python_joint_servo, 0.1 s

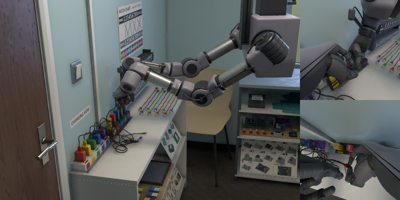R joints 55 -9 47 20 -92 47, 661 -68 134, -38 70 -60, 71 -20 -68, 0, tips 16 36 108, 22 57 109, 5 45 64, -12 42 57, -28 39 53. L joints 45 -16 68 32 -83 -10, 643 -39 183, -23 -51 -83, -83 55 -11, 7, tips 21 -28 125, 22 -66 125, 5 -35 76, -11 -33 67, -26 -32 61. Torso joints 457. Base. Camera 426 1647 785, 6 -94 -34, -100 -6 -3
right.servo_j([0.951, -0.148, 0.828, 0.351, -1.598, 0.826])
right.gripper.move(0.000)
right.move_thumb(0.016, 0.036, 0.108)
right.move_index(0.022, 0.057, 0.109)
right.move_middle(0.005, 0.045, 0.064)
right.move_ring(-0.012, 0.042, 0.057)
right.move_little(-0.028, 0.039, 0.053)
left.servo_j([0.782, -0.287, 1.194, 0.561, -1.447, -0.178])
left.gripper.move(0.007)
left.move_thumb(0.021, -0.028, 0.125)
left.move_index(0.022, -0.066, 0.125)
left.move_middle(0.005, -0.035, 0.076)
left.move_ring(-0.011, -0.033, 0.067)
left.move_little(-0.026, -0.032, 0.061)
torso.move(0.457)
base.move(0.000, 0.000, 0.000)

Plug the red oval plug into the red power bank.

right.servo_j([0.950, -0.148, 0.830, 0.352, -1.599, 0.827])
right.move_thumb(0.017, 0.039, 0.106)
right.move_index(0.022, 0.054, 0.108)
right.move_ring(-0.011, 0.041, 0.058)
right.move_little(-0.027, 0.039, 0.053)
left.servo_j([0.813, -0.287, 1.165, 0.566, -1.430, -0.340])
left.move_index(0.023, -0.066, 0.125)
left.move_little(-0.026, -0.033, 0.060)
